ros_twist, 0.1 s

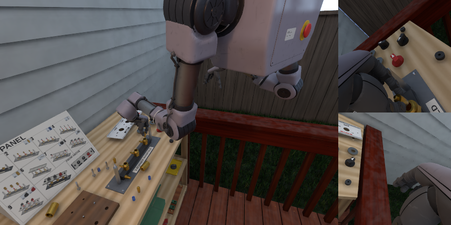R 397 -331 285, 0 0 -100, 100 0 0, 96, tips 15 -12 123, 26 105 124, 5 106 125, -16 106 122, -40 102 103. L 471 149 111, 0 0 -100, -50 87 1, 3, tips 16 -33 124, 21 -56 126, 5 -45 63, -12 -43 56, -28 -40 51. Base. Camera -256 528 686, 69 -53 -49, -63 -78 -4

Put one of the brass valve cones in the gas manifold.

right_twist: {linear: {x: 0.000, y: 0.000, z: 0.000}, angular: {x: 0.00, y: 0.00, z: 0.00}}
right_gripper: {position: 0.096}
right_thumb: {thumb_x: 0.000, thumb_y: 0.000, thumb_z: 0.000}
right_index: {index_x: 0.000, index_y: 0.000, index_z: 0.000}
right_middle: {middle_x: 0.000, middle_y: 0.000, middle_z: 0.000}
right_ring: {ring_x: 0.000, ring_y: 0.000, ring_z: 0.000}
right_little: {little_x: 0.000, little_y: 0.000, little_z: 0.000}
left_twist: {linear: {x: 0.000, y: 0.000, z: 0.000}, angular: {x: 0.00, y: 0.00, z: 0.00}}
left_gripper: {position: 0.000}
left_thumb: {thumb_x: 0.000, thumb_y: 0.000, thumb_z: 0.000}
left_index: {index_x: 0.000, index_y: 0.000, index_z: 0.000}
left_middle: {middle_x: 0.000, middle_y: 0.000, middle_z: 0.000}
left_ring: {ring_x: 0.000, ring_y: 0.000, ring_z: 0.000}
left_little: {little_x: 0.000, little_y: 0.000, little_z: 0.000}
cmd_vel: {linear: {x: 0.010, y: 0.005}, angular: {z: 0.01}}
